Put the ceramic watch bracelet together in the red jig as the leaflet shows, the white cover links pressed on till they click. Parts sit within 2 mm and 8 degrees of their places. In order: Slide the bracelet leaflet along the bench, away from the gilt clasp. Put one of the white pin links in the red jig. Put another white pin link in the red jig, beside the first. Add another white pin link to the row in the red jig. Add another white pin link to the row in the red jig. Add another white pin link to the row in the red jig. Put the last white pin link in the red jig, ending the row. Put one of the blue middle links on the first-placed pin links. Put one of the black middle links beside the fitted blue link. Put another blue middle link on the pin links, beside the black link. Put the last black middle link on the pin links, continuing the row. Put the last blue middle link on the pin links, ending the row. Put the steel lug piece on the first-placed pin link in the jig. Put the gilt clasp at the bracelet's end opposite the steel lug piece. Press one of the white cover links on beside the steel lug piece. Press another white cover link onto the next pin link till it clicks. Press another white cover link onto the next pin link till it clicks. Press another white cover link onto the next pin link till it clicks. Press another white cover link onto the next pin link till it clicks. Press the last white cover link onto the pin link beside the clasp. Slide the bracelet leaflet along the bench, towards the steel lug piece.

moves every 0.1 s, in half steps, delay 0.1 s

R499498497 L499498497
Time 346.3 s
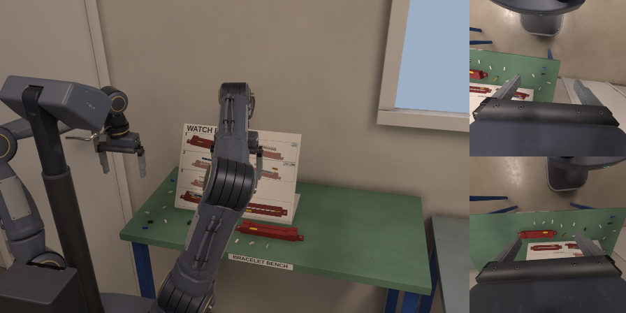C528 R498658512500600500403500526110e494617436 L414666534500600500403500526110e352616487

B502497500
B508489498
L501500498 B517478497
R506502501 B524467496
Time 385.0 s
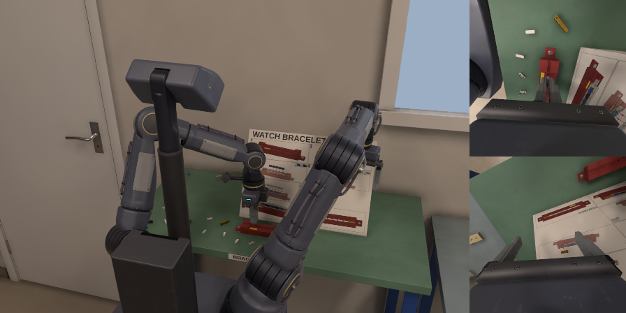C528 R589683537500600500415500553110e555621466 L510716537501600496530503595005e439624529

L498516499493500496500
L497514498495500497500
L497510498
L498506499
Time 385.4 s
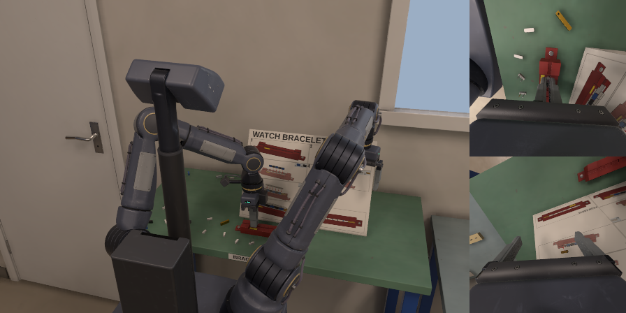C528 R589683537500600500415500553110e555621466 L510720537503600492530506595005e439625531

L498502503
L497502505
L494502503504500500500
L493502501509500500500
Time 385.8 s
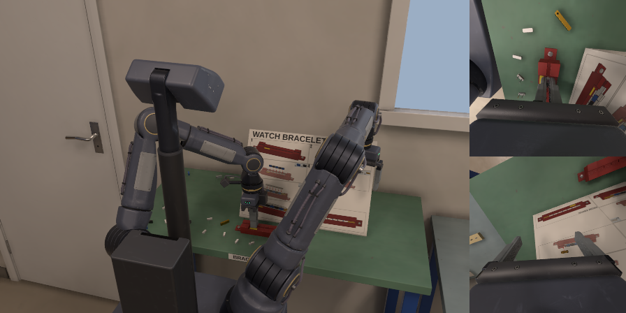C528 R589683537500600500415500553110e555621466 L510720537504600493530505595005e439625531

L494502499510500503500
L494502499509500505500
L497502498506500506500
L497502498
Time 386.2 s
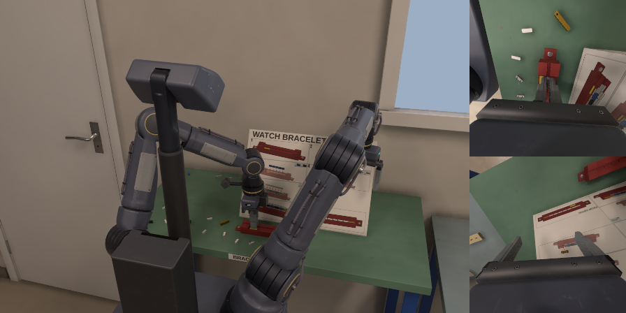C528 R589683537500600500415500553110e555621466 L510720537501600499530500595005e441624529

L497502498501500503500
hold
hold
L497502498500500500518
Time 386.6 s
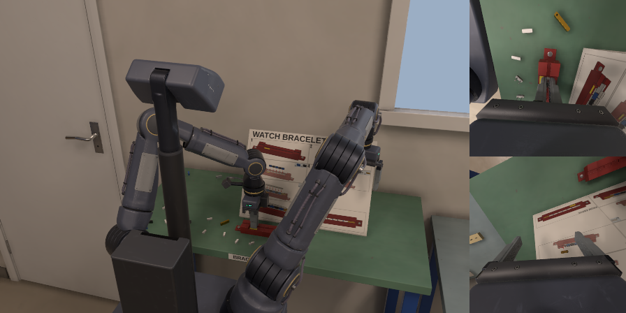C528 R589683537500600500415500553110e555621466 L510720537500600500530500595005e441625529

hold
hold
hold
hold
hold
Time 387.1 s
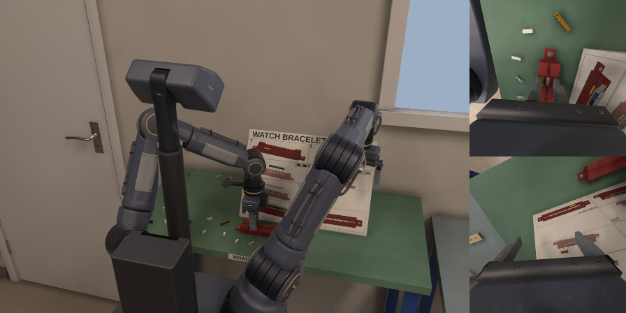C528 R589683537500600500415500553110e555621466 L510720537500600500530500595023e441625529

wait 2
L498486499
L495472501500498500500
L481460512500494500500
L462458527500490500500
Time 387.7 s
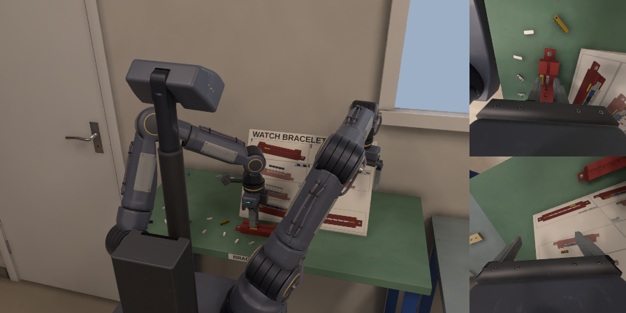C528 R589683537500600500415500553110e555621466 L509715538500600500528500596023e438623528

L442468545500484500500
L428482558500482500500
L420492563500482500500
L421496561500482500500
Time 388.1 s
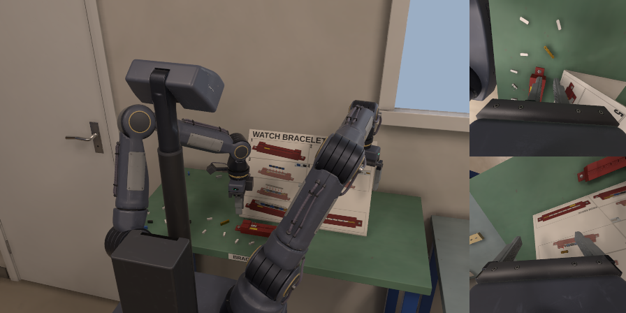C528 R588683537500600500415500553110e555621466 L495711550500600500516500599023e426621527

L420498563500480500500
L420498563500480500500
L420498563502480501500
L420500563502480501500
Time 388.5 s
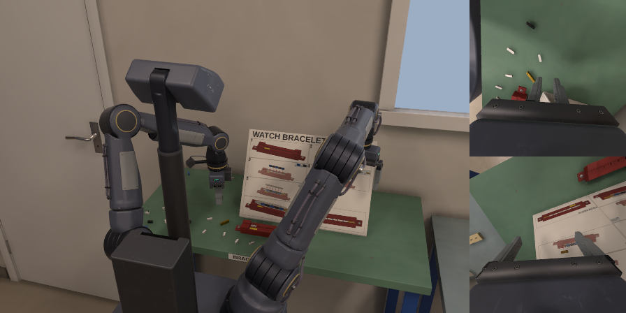C528 R588683537500600500415500553110e555621466 L478710564500600500501500600023e417620525

L419500565500480500500
L420498563500482500500
L420498563502482501500
L420500563502480501500
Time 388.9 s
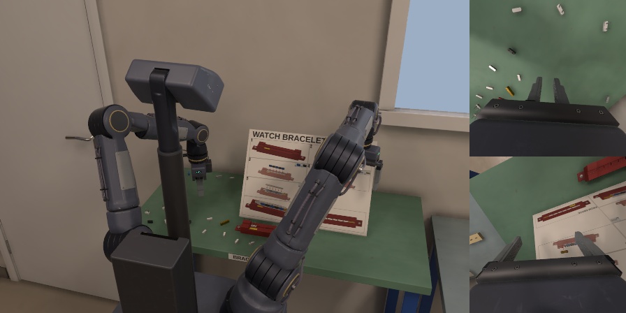C528 R588683537500600500415500553110e555621466 L461711578500600500487500599023e411621525

L423500562500480500500
L420500563500480500500
L423504562500482500500
L429510556502482501500
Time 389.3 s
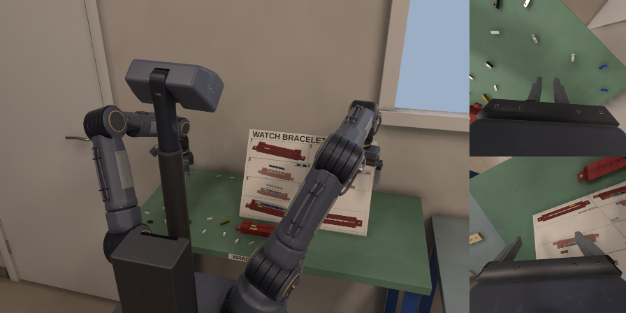C528 R588683537500600500415500553110e555621466 L444711591501600500473501596023e407623528

L442518545502484501500
L455524534502488501500
L472528521500492500500
L485526510500496500500
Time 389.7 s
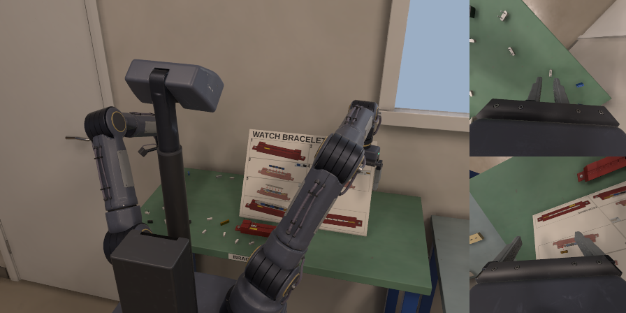C528 R588683537500600500415500553110e555621466 L434716599500600500464500593023e406626533

L496518502
L498510499
hold
L499500497
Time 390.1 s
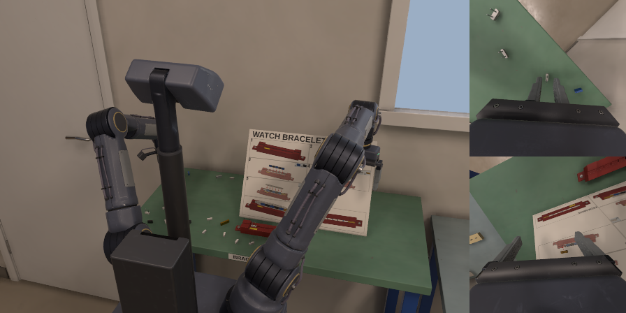C528 R588683537500600500415500553110e555621466 L434719600500600500463500593023e407627534

hold
hold
hold
hold
hold
hold
hold
L501498498
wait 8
L499510497
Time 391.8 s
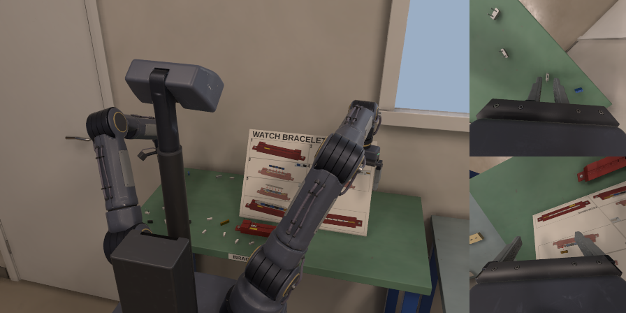C528 R588683537500600500415500553110e555621466 L434719600500600500463500593023e407627534

L499518497
L499522497500498500500
L501520498
L501514498
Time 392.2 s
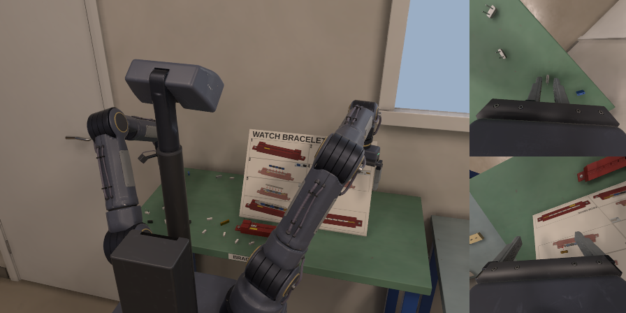C528 R588683537500600500415500553110e555621466 L434723599500600500463500593023e407628536

L498508499
hold
L499500497
L499500497500500500477
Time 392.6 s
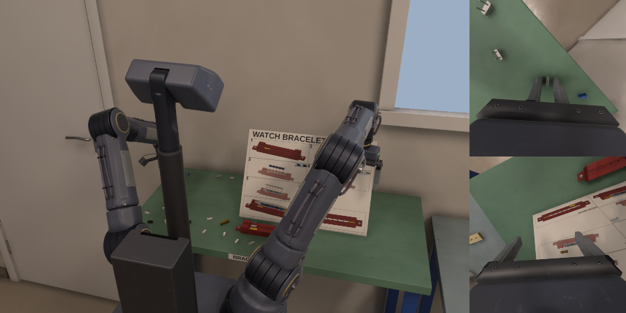C528 R588683537500600500415500553110e555621466 L434725600500600500463500593023e407628536

hold
L498498499
hold
hold
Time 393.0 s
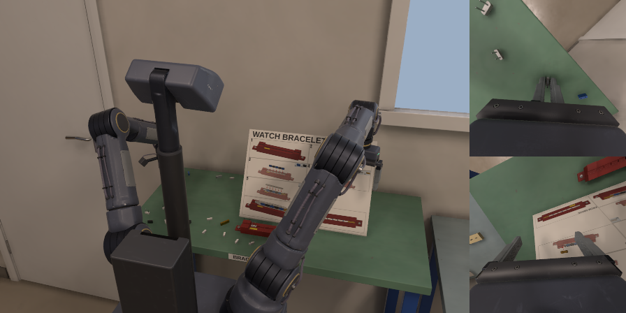C528 R588683537500600500415500553110e555621466 L434725600500600500463500593005e407628536

hold
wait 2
L501484498
L502466497500502500500
L514450487500508500500
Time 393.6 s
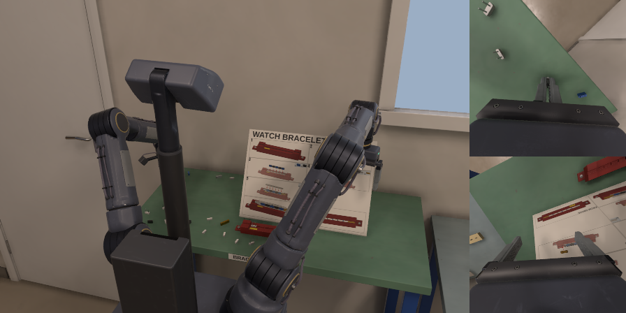C528 R588683537500600500415500553110e555621466 L434721599500600500463500593005e407627535

L528444475500512500500
L550450457500516500500
L568464442500518500500
L579482434500520500500
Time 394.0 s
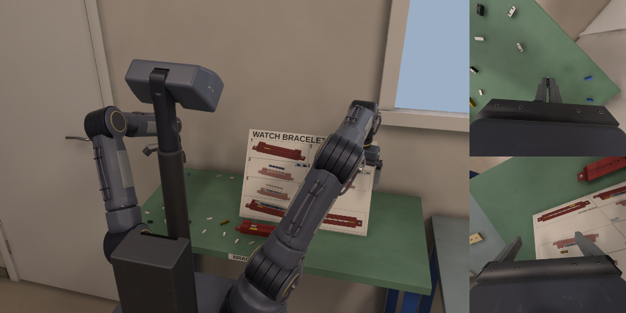C528 R588683537500600500415500553110e555621466 L445711591500600500473500596005e408623529

L582492434500520500500
L582498434500520500500
L579498434500518500500
L580498433498518499500
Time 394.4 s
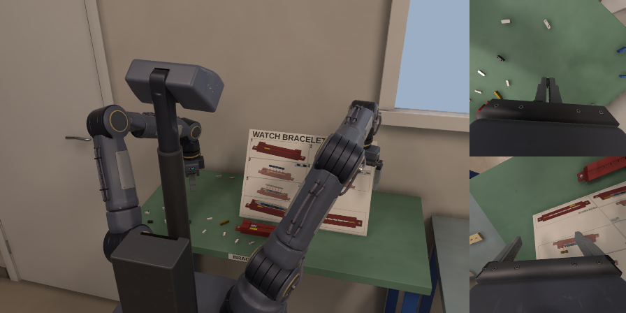C528 R588683537500600500415500553110e555621466 L463710577499600501488499599005e412621526

L579500434498518499500
L579500434500520500500
L581498431500520500500
L580498433498518499500
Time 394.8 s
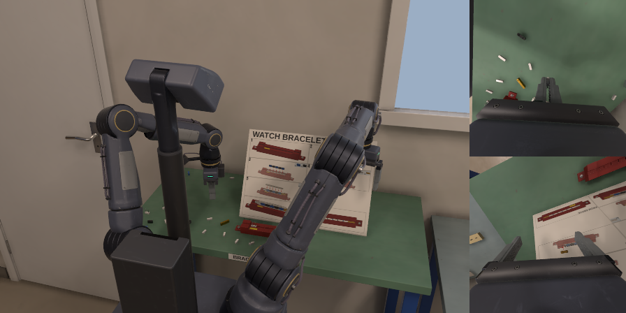C528 R588683537500600500415500553110e555621466 L480711563499600500502500600005e419621526

L579498434499518497500
L579500434501520498500
L580500433500520500500
L576500435500518500500
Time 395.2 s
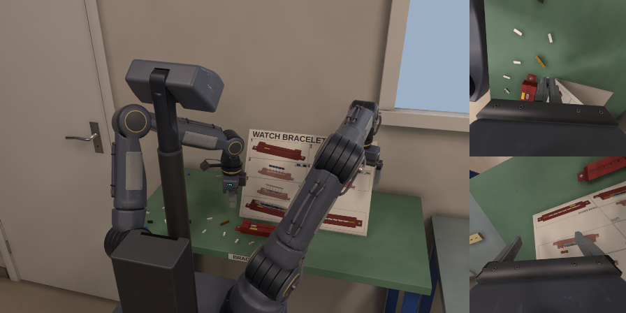C528 R588683537500600500415500553110e555621466 L498711549499600500517500599005e429621527

L571500439498516499500
L562502448498514499500
L549504459501512498500
L533508470501508498500
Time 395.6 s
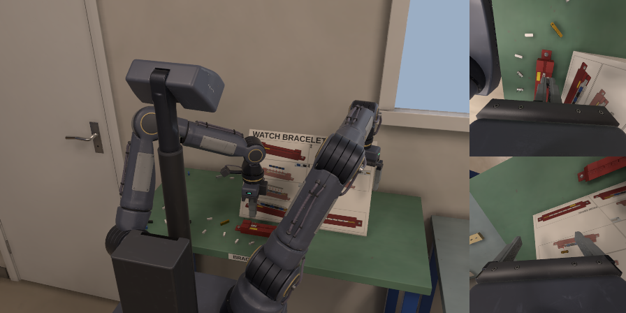C528 R589683537500600500415500553110e555621466 L512711538499600500527500596005e440623527

L520510481500504500500
L508510491498502499500
L500508496
hold
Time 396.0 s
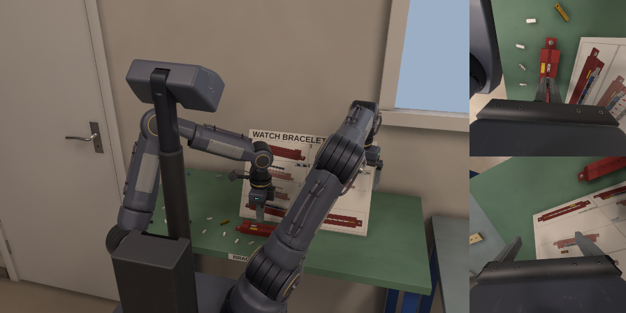C528 R589683537500600500415500553110e555621466 L515714536500600499529501596005e443624528

L498500499
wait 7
L496498500
hold
hold
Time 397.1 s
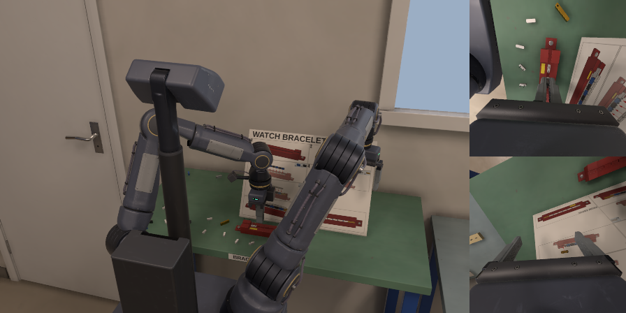C528 R589683537500600500415500553110e555621466 L515714536500600499529501596005e443624528

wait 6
L499506497498500499500
L499512497495500497500
L497516498493500496500
L497518498493500496500
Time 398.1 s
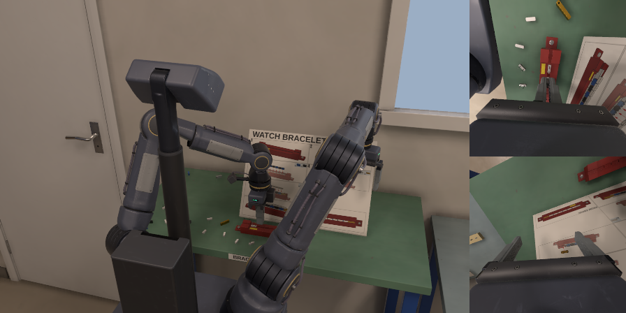C528 R589683537500600500415500553110e555621466 L515716536501600496529503596005e443625529

L498516499493500496500
L499514497495502497500
L498510499
L497506498
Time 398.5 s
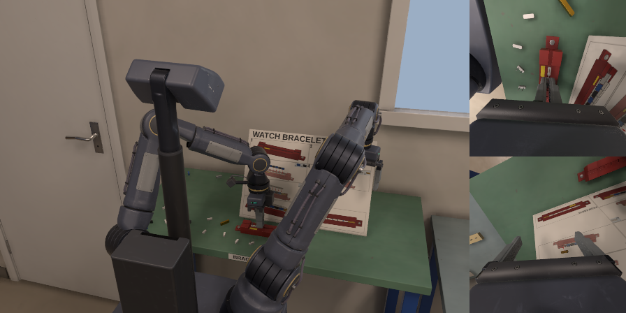C528 R589683537500600500415500553110e555621466 L515719535503600493530506595005e443627531

L496502502
L495502504
L494502503504498500500
L493500501507498499500
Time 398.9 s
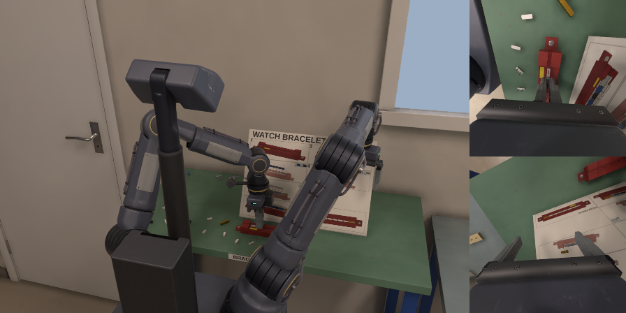C528 R589683537500600500415500553110e555621466 L515720536503600494530505595005e443626531

L494502499510500503500
L497502498510500506500
L497502498506500506500
L497502498502500504500
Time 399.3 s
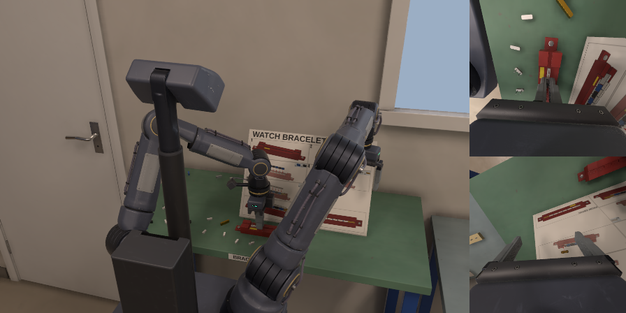C528 R589683537500600500415500553110e555621466 L515720536501600500530500596005e445626529

hold
hold
L497502498500500500518
hold
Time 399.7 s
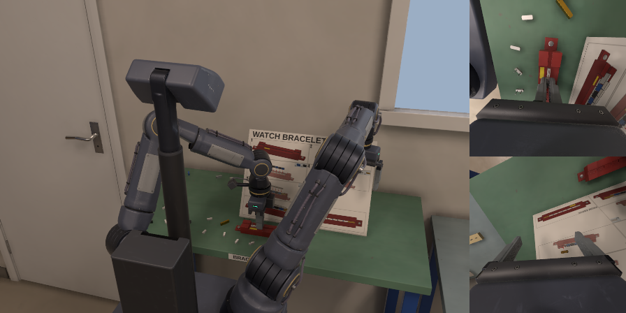C528 R589683537500600500415500553110e555621466 L515720536500600500530500596005e445626529

hold
hold
hold
hold
L499486497
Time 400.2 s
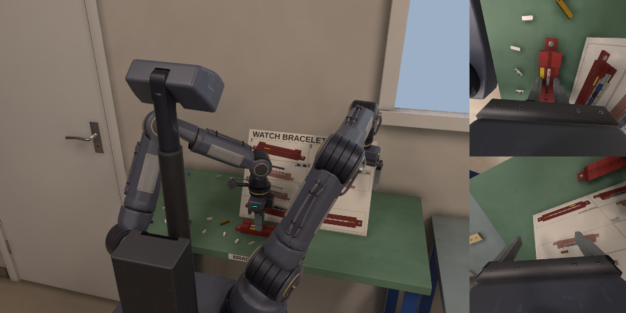C528 R589683537500600500415500553110e555621466 L515720536500600500530500596023e445626529

L499470497500498500500
L498462496500490500500
L495466493500478500500
L491474483500468500500
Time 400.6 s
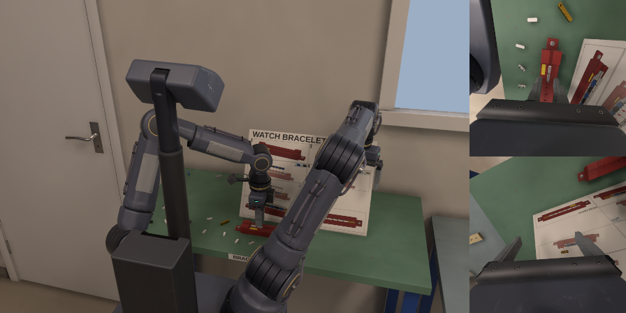C528 R589683537500600500415500553110e555621466 L515714535500600500522500598023e443624527

L484480475500464500500
L481486469500464500500
L482490467500462500500
L483498465500462500500
